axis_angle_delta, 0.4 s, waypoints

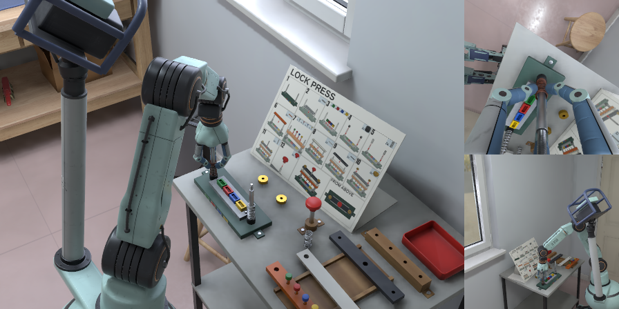R 340 258 878, 1 0 -100, 100 -9 1, 16, tips 0 -16 146, 14 8 146, -14 8 146. Base. Camera -353 -783 1990, 45 61 -65, 81 -59 0

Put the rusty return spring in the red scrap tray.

position: 0.2 -0.7 13.7; gripper: 0.1; thumb: 0.0 0.8 -0.4; index: -1.1 -0.6 -0.6; middle: 1.1 -0.6 -0.6
